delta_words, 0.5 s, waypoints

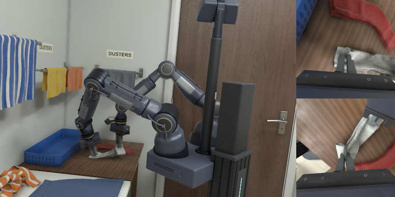R -126 476 1483, -1 100 0, -76 0 65, 5. L -257 530 1477, 22 89 39, 93 -31 19, 6. Base. Camera 552, 1 13 99, 100 -8 0

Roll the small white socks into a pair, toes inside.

R left 5 down 25 near 25 tipaway 0 close 5 L left 15 near 30 ccw 2 open 2 B500500500
